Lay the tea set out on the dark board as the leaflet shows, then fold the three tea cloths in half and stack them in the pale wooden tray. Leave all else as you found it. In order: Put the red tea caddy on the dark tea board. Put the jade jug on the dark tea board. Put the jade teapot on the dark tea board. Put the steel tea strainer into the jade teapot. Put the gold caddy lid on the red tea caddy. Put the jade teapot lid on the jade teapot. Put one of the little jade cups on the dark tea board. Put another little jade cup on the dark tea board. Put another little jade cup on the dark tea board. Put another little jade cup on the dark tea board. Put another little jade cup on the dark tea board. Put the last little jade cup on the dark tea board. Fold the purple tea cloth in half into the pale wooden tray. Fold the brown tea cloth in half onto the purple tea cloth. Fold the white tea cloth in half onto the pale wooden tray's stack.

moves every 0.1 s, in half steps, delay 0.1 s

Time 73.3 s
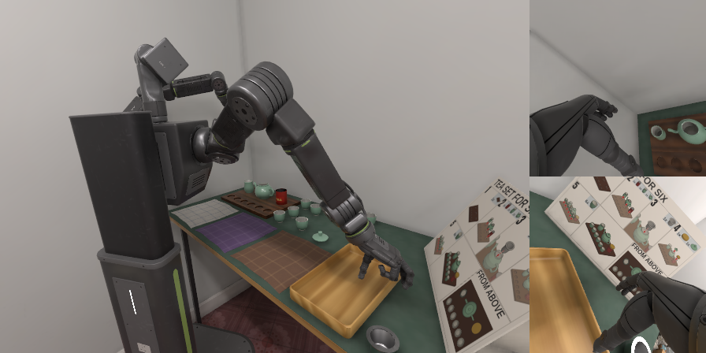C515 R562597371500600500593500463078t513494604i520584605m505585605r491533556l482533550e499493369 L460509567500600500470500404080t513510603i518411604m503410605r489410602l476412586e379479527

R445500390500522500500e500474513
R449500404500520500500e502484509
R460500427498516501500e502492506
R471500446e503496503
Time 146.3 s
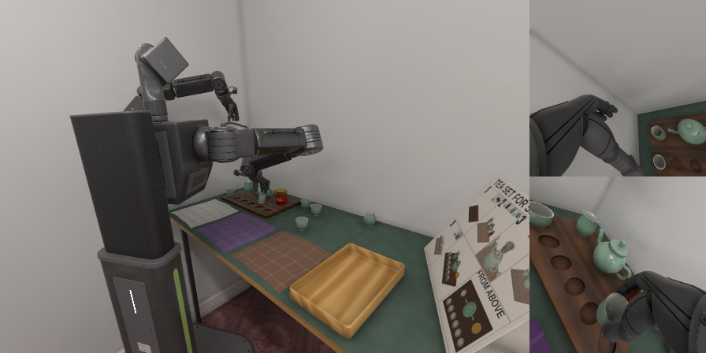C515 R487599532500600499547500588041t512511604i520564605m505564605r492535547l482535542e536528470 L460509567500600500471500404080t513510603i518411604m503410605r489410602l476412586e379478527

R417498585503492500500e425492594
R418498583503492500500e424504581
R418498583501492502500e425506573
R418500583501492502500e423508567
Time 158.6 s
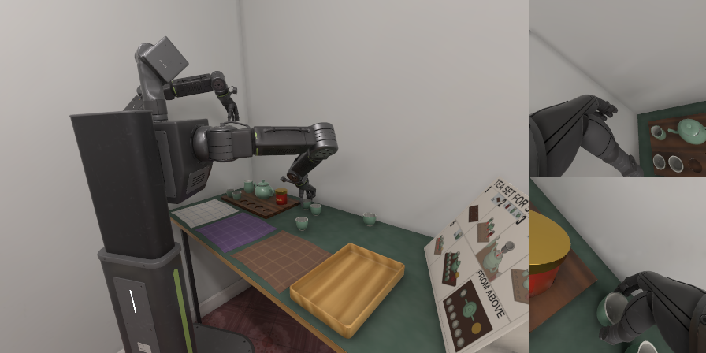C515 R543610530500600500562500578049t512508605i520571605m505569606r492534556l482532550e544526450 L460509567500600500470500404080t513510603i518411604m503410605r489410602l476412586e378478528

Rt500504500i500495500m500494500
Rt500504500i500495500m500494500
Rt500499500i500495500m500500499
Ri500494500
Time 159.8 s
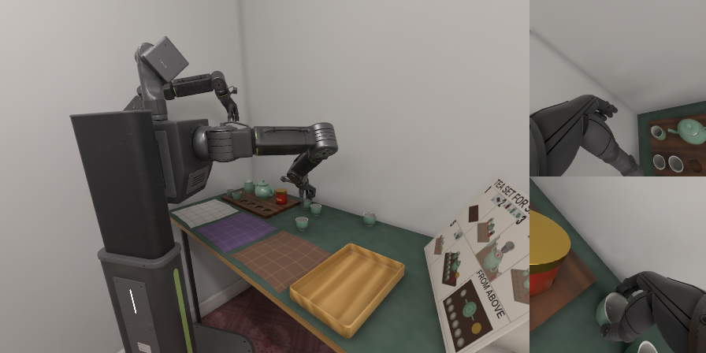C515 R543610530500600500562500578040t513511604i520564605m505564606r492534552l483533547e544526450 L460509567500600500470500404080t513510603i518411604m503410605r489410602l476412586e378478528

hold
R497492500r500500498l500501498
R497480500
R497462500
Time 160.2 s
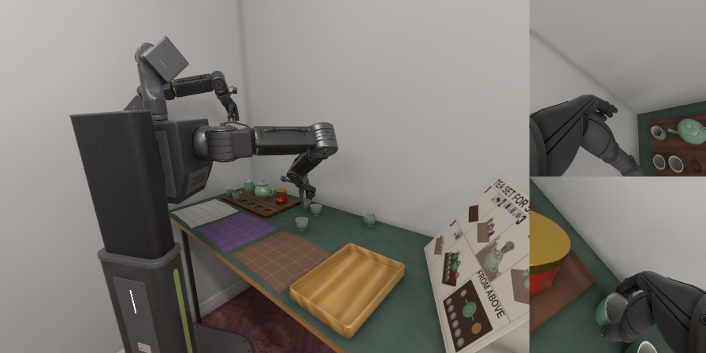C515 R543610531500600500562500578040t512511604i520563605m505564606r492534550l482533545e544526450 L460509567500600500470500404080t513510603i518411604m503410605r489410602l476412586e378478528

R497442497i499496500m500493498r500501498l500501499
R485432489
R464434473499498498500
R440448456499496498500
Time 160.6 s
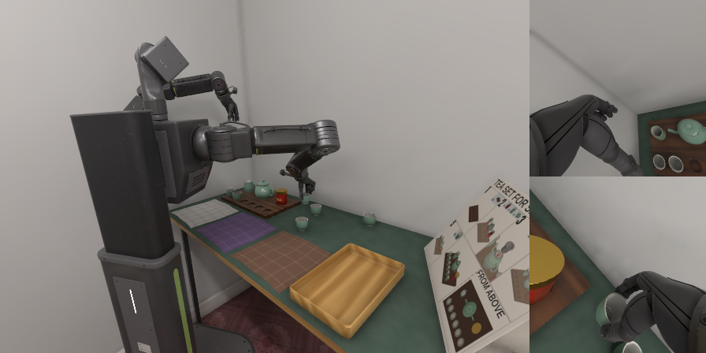C515 R542601530500600500562500578041t512511604i520564605m505564605r492535548l482534543e545523446 L460509567500600500470500404080t513510603i518411604m503410605r489410602l476412586e378478527

R421470443500494500500
R409488435500492500500r499501499l500501499
R404498431500492500500e503502479
R399500435498492501500
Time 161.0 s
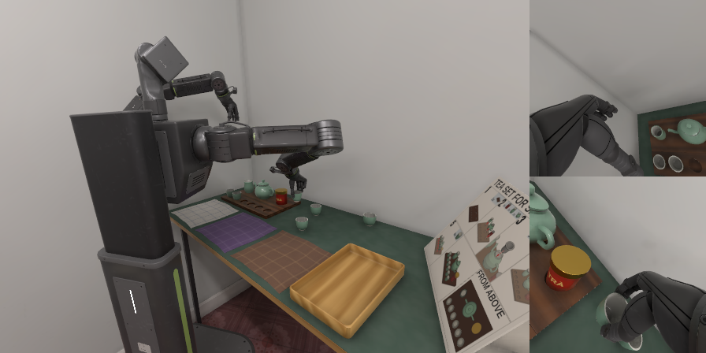C515 R529596521501600500560499580041t512511604i520564605m505564605r492535547l482535543e545523439 L460509567500600500470500404080t513510603i518411604m503410605r489410602l476412586e378478528

R394502448498494501500
R391502469498492501500
R388504497498492501500
R391504525498492501500
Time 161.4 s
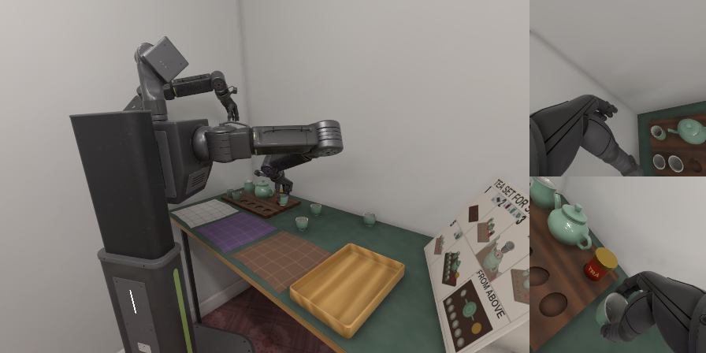C515 R512597514501600500556500583041t512511604i520564605m505564605r491535547l482535542e545523440 L460509567500600500470500404080t513510603i518411604m503410605r489410602l476412586e379478527

R397504549500492500500e469500625
R407502567500492500500
R412502576500492500500
R415502579500492500500
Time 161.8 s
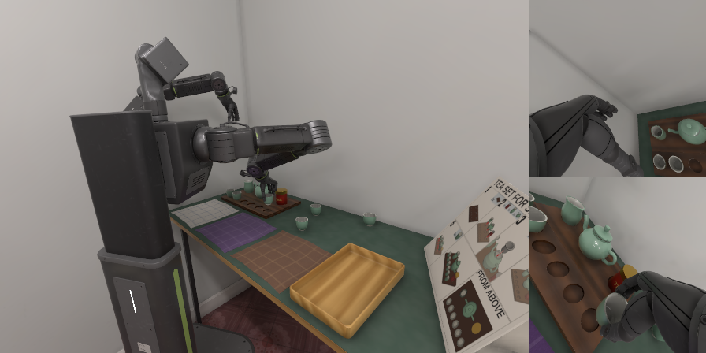C515 R496597523501600499553500585041t512511604i520564605m505564605r491535547l482535542e541524459 L460509567500600500471500404080t513510603i518411604m503410605r489410602l476412586e379478527

R414502582501494502500e438502606
R414504582501494502500e429486606
R416502583501494502500e421486599
R417502582502494499500e424492587
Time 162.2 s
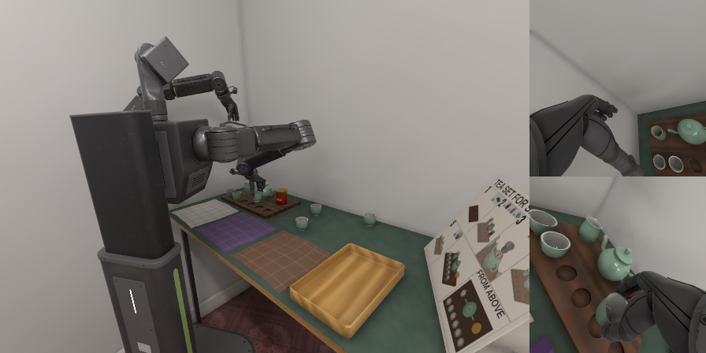C515 R482598537500600499549501587041t512511604i520564605m505564605r491535547l482535542e532524478 L460509567500600500471500404080t513510603i518411604m503410605r489410602l476412586e379478527

R418502583502492499500e419506578
R423506577e426512564 Le501502502
R434514565501494502500e436516551
R452522545
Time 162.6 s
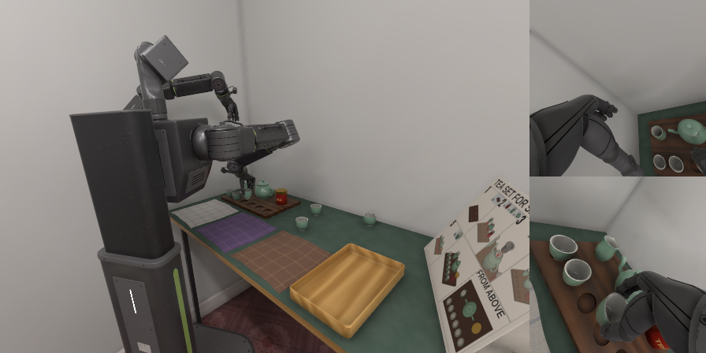C515 R469599551501600499546501589041t512511604i520564605m505564605r491535547l482535542e519523492 L459509567500600500470500404080t513510603i518411604m503410605r489410602l476412586e378477528

R472526526
R489524509
R498516501
hold
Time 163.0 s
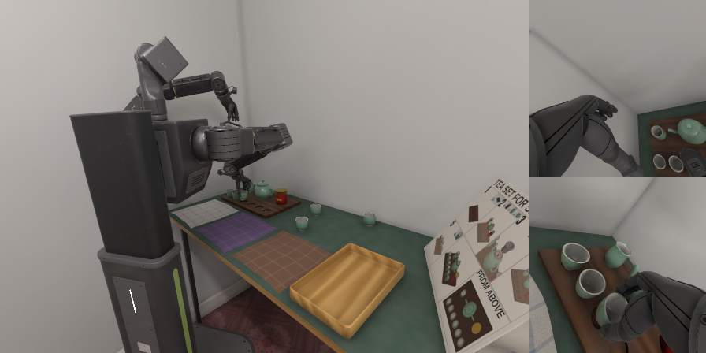C515 R465604555500600499545501589041t512511604i520564605m505564605r491535547l482535542e512527497 L459509567500600500470500404080t513510603i518411604m503410605r489410602l476412586e379478527

hold
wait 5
R502498499
hold
hold
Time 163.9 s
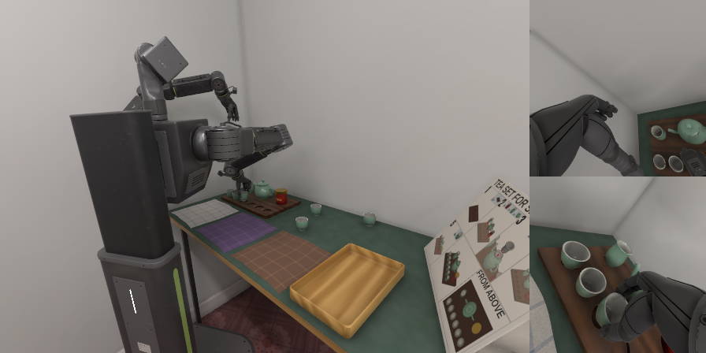C515 R465604555500600500545500589041t512511604i520564605m505564605r491535547l482535542e512528497 L459509567500600500470500404080t513510603i518411604m503410605r489410602l476412586e379478527

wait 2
R499502498
R499508498
R500512500
R500512500502498499500
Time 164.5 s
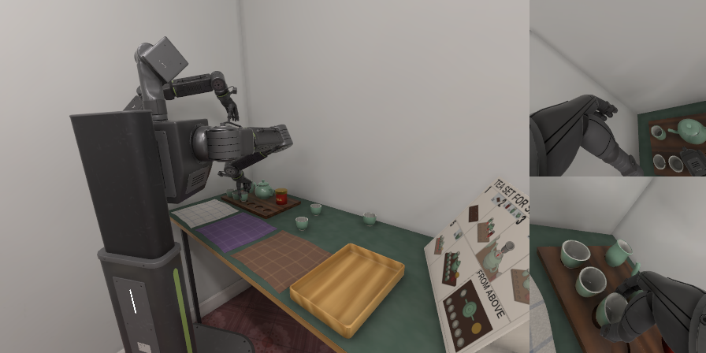C515 R465606556500600499545500589041t512511604i520564605m505564605r491535547l482535542e512528497 L459509567500600500470500404080t513510603i518411604m503410605r489410602l476412586e379478527

R500508500
R499506498
R499504498
R499504498
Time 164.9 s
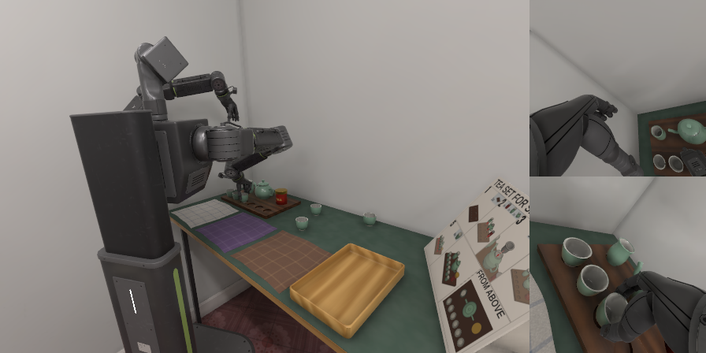C515 R465607556501600500544500590041t512511604i520564605m505564605r491535547l482535542e512529497 L459509567500600500470500404080t513510603i518411604m503410605r489410602l476412586e379478527

R499504498
R499504498
R499504498
R499504498
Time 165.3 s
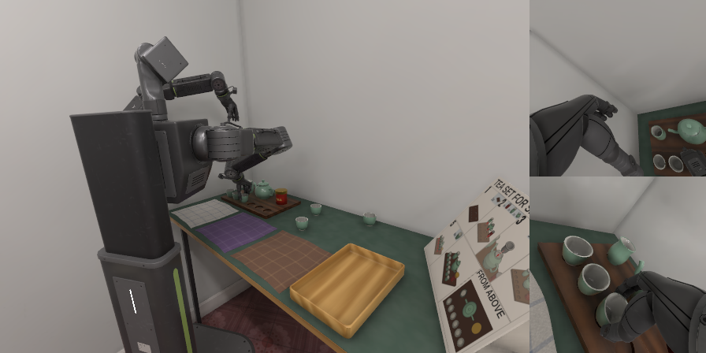C515 R465608556501600500544500590041t512511604i520564605m505564605r491535547l482535542e512530497 L459509567500600500470500404080t513510603i518411604m503410605r489410602l476412586e379478527

R499506498
hold
R499498498
hold
hold
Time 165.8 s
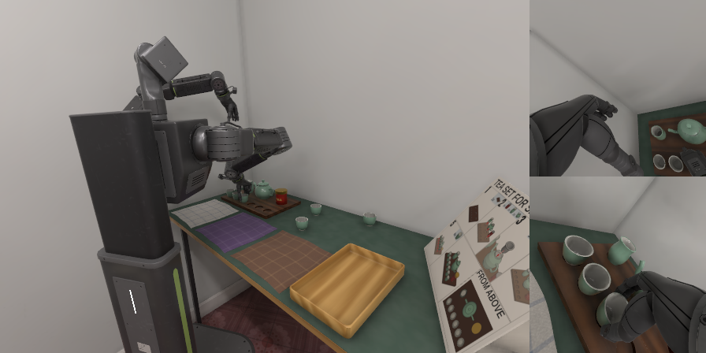C515 R465608556501600500544499590040t512511604i520563605m505563605r491535547l482535542e511530497 L459509567500600500470500404080t513510603i518411604m503410605r489410602l476412586e379478527

hold
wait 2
Rt501509499i500497499m499494498
Rt500503500i500499500m500498500
Rt500499500i500501500m500501500
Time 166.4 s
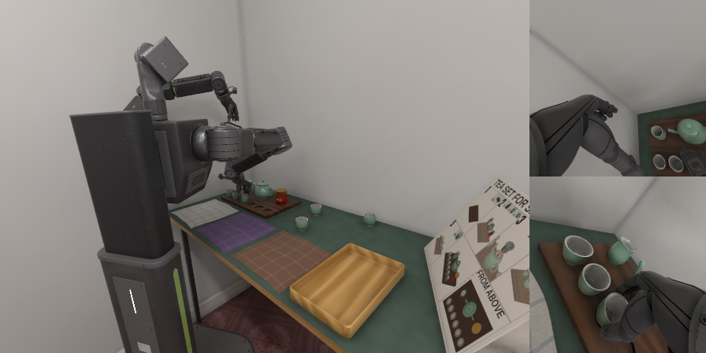C515 R465608556501600500544500590040t512510604i520563605m505563605r491535547l482535542e511530497 L459509567500600500470500404080t513510603i518411604m503410605r489410602l476412586e379478527

Rt500499500i500502500
Rt500498500i500502500m500502500
Rt500498500i500503500m500502500
Rt500495500i500507500m500507500r500500501l500499501
Rt500491500i500512500m500512500r500498503l501498502
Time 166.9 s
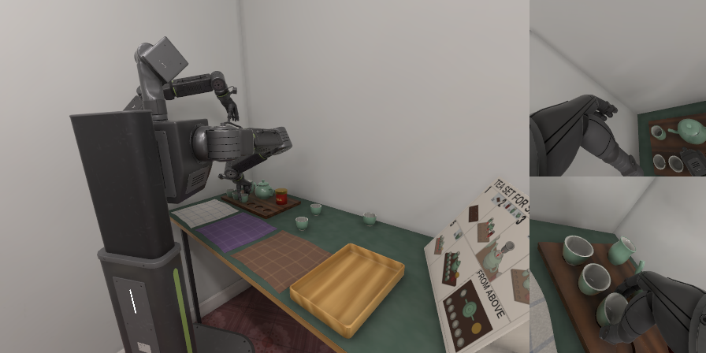C515 R465608556501600500544500590047t512507604i520567605m505566605r491535547l482535542e511530497 L459509567500600500470500404080t513510603i518411604m503410605r489410602l476412586e379478527

Rt500494500r500499505l500499503
Rr500499503l501498504
Rr500500502l500499504
Rr500500502
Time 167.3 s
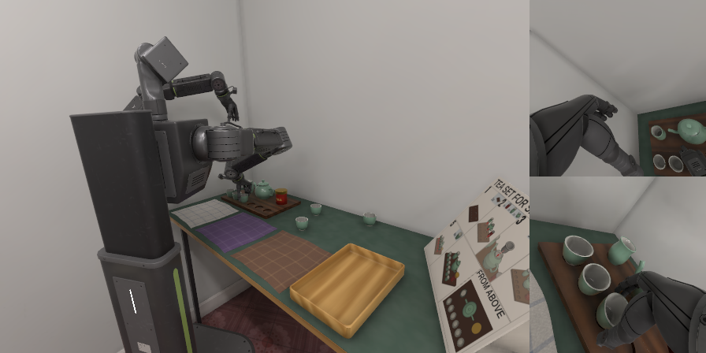C515 R465608556501600500544500590064t512501605i520578605m505577605r491534551l482533546e511530497 L459509567500600500470500404080t513510603i518411604m503410605r489410602l476412586e379478527

Rl500500502
Rr500500502
Rl501500501
Rr500500502l501500501
hold
R500492497l500500501
R500480497
R502462496
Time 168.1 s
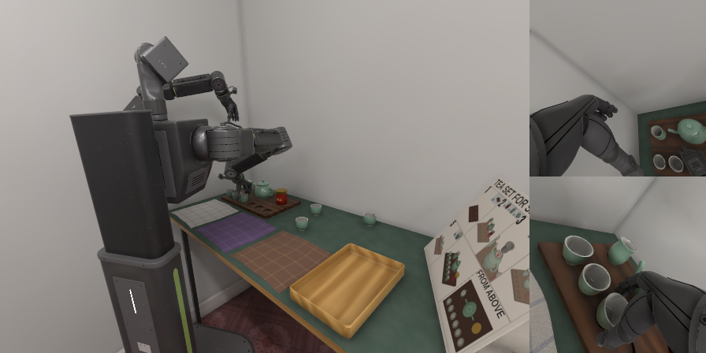C515 R465608556501600500544500590065t512501604i520578605m505578605r491534555l482533550e511530497 L459509567500600500470500404080t513510603i518411604m503410605r489410602l476412586e379478527

R505442493
R521440475500502500500e532456482
R546452452500508500500e545446470
R568474428498512501500e558452454 Le504498502
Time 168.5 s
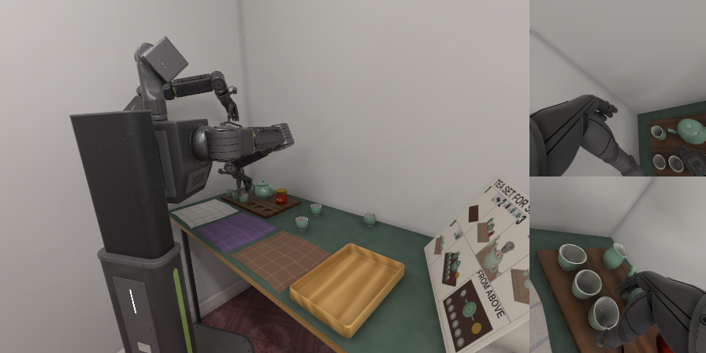C515 R466600555501600500544499590065t512501604i520578605m505578605r491534555l482533550e514526496 L459509567500600500470500404080t513510603i518411604m503410605r489410602l476412586e379478527

R580488415498512501500e571466438
R585496408498512501500e574484426
R587498407500512500500e573494419
R587498407499512498500e572494412
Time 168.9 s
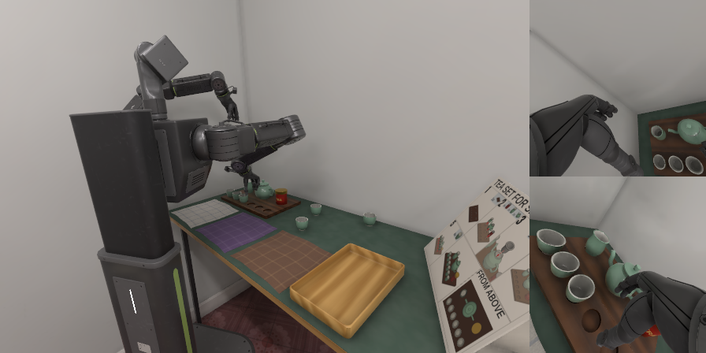C515 R480597540500600501551499586065t512501604i520578605m505578605r491534555l482533550e528519483 L459509567500600500470500404080t513510603i518411604m503410605r489410602l476412586e379478527

R587496407497512500500e567496403 Le503498503
R587498407497512500500e567504390
R589500410498512501500
R593500415500512500500
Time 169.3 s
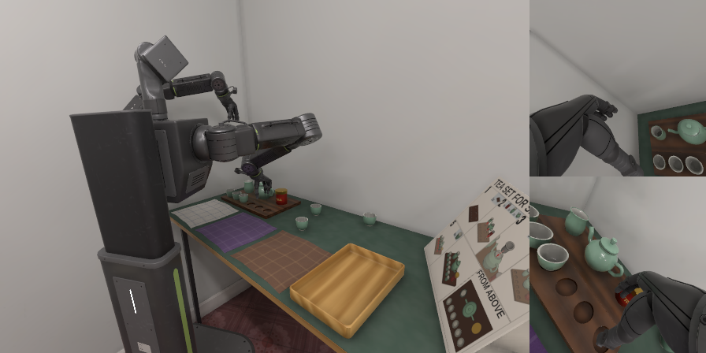C515 R493596527500600500556500583065t512501604i520578605m505578605r491534555l482533550e537519470 L460509567500600500470500404080t513510603i518411604m503410605r489410602l476412586e379478528

R597500420500512500500
R598500427499514498500
R597500435499520498500
R596500446499528498500e509518391
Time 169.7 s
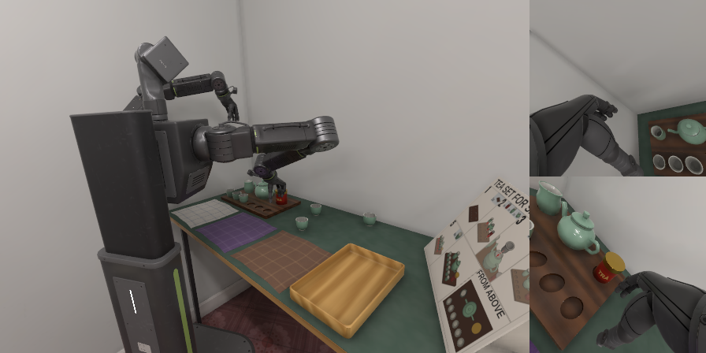C515 R509596513499600501561500579065t512501604i520578605m505578605r491534555l482533550e545521446 L460509567500600500470500404080t513510603i518411604m503410605r489410602l476412586e379478527

R594500453499536498500e503518409
R598500458499540498500e500512422
R603500461499540498500
R608500465500540500500
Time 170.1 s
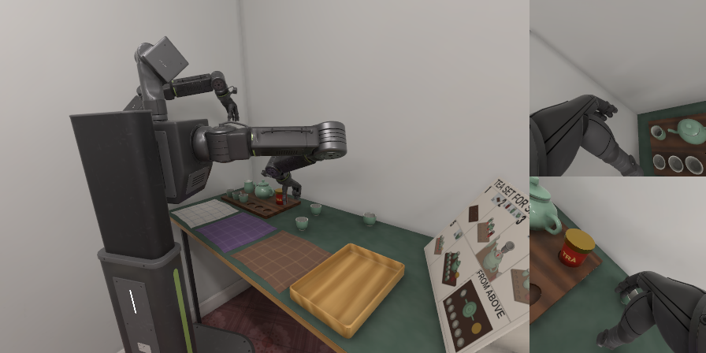C515 R525597504499600500575500566065t512501604i520578605m505578605r491534555l482533550e545524429 L460509567500600500470500404080t513510603i518411604m503410605r489410602l476412586e379478527

R613500464500540500500
R616500464500540500500
R617500463500540497500
R617500463500540497500
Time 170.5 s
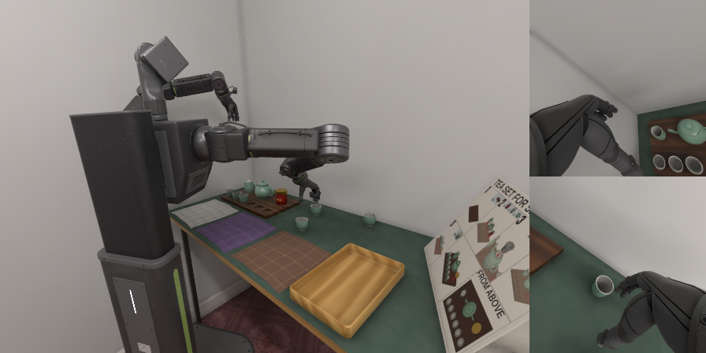C515 R546597497499600500589501545065t512501604i520578605m505578605r491534555l482533550e544525417 L460509567500600500470500404080t513510603i518411604m503410605r489410602l476412586e379478528

R618500464500540497500
R618500464499540498500
R617500465499540498500
R617500463499540498500
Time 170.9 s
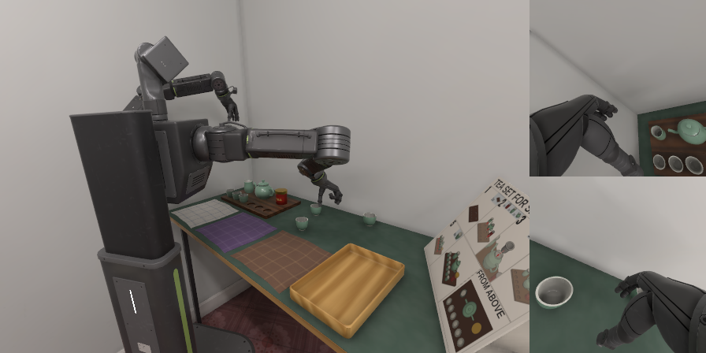C515 R564598492499600500597501526065t512501604i520578605m505578605r491534555l482533550e543525414 L460509567500600500470500404080t513510603i518411604m503410605r489410602l476412586e379478528

R618498464500540497500
R616498464500540497500
R612498466500540497500
R598502471500536497500
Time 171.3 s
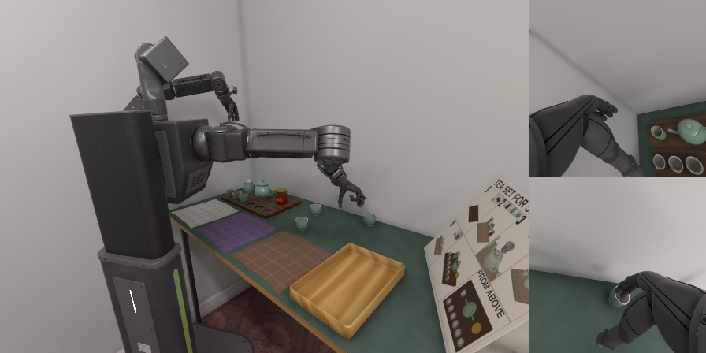C515 R584598485499600500600501503065t512501604i520578605m505578605r491534555l482533550e543524416 L460509567500600500470500404080t513510603i518411604m503410605r489410602l476412586e378478528

R577508477500526497500
R551516486500516497500
R526524491
R510524497
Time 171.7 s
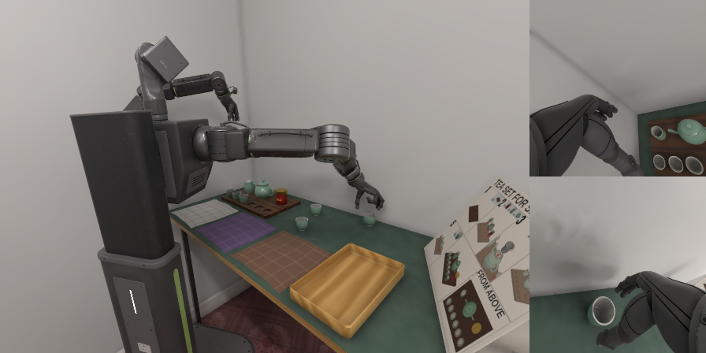C515 R598600481499600500599501486065t512501604i520578605m505578605r491534555l482533550e544525420 L460509567500600500470500404080t513510603i518411604m503410605r489410602l476412586e378478528

hold
R497504500500500500500
hold
hold
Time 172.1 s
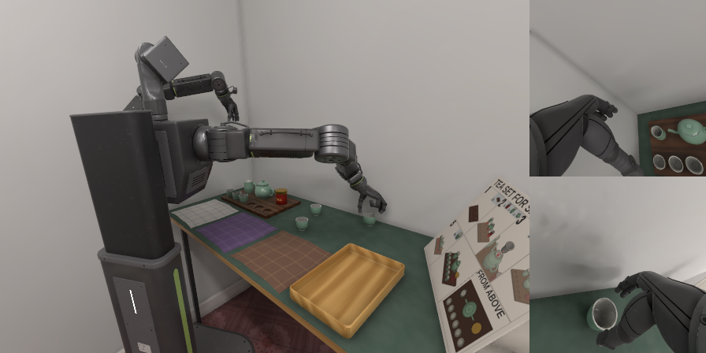C515 R600603480500600500599500485065t512501604i520578605m505578605r491534555l482533550e545525423 L460509567500600500470500404080t513510603i518411604m503410605r489410602l476412586e378478528

R497498500
hold
R497502500
R497504500
R497510500
R497514500
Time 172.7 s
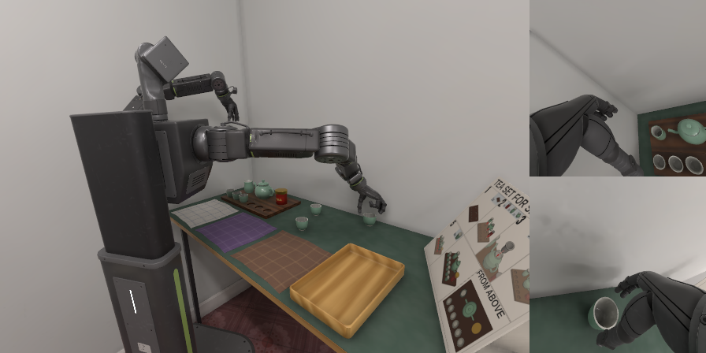C515 R600604480499600500599501485065t512501604i520578605m505578605r491534555l482533550e545525423 L460509567500600500470500404080t513510603i518411604m503410605r489410602l476412586e378478528

R497520500
R498524501
R497524503
R497522503
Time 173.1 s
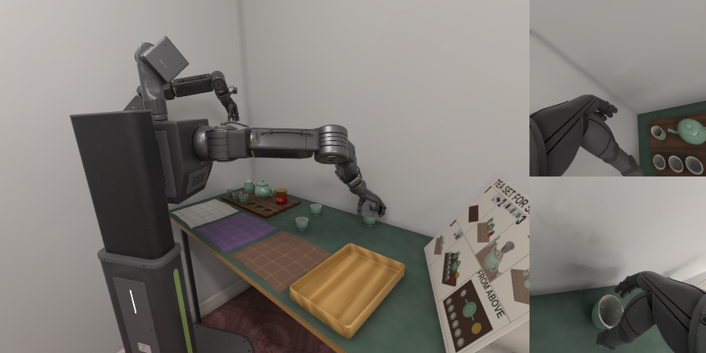C515 R600608481499600500599501485065t512501604i520578605m505578605r491534555l482533550e545526426 L460509567500600500470500404080t513510603i518411604m503410605r489410602l476412586e378478528

R497516500500500497500
R497510500
R497504500
hold
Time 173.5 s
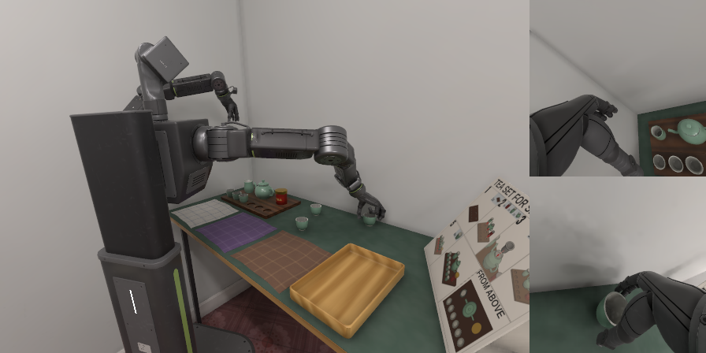C515 R600610481500600500599500485065t512501604i520578605m505578605r491534555l482533550e545527427 L460509567500600500470500404080t513510603i518411604m503410605r489410602l476412586e378478528

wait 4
R496498498
hold
hold
hold
Rt500503500i500497500m500497500
Rt500505500i500495500m500495500
Rt500505500m500495500
